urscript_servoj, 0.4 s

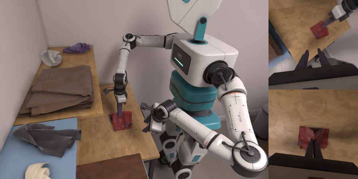R joints 90 21 -116 93 -93 64 67, 452 -86 826, 2 0 -100, 10 -100 0, 4. L joints 42 68 -60 136 -108 60 44, 339 131 912, 16 -50 -85, -34 -84 43, 40. Torso joints 402. Base. Camera 546 756 1575, -18 -81 -55, -98 20 3
servoj([1.5639, 0.3731, -2.0198, 1.6244, -1.6244, 1.1108, 1.1711]) # right
rq_move(248) # right
servoj([0.7336, 1.1788, -1.0521, 2.3745, -1.8779, 1.0441, 0.7757]) # left
rq_move(174) # left
set_torso([0.402])
set_base([0.000, 0.000, 0.0000])

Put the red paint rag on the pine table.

servoj([1.6630, 0.4518, -1.9684, 1.7264, -1.5459, 1.1995, 1.1645]) # right
rq_move(242) # right
servoj([0.7337, 1.1785, -1.0522, 2.3749, -1.8788, 1.0448, 0.7766]) # left
set_base([0.000, 0.000, -0.0002])
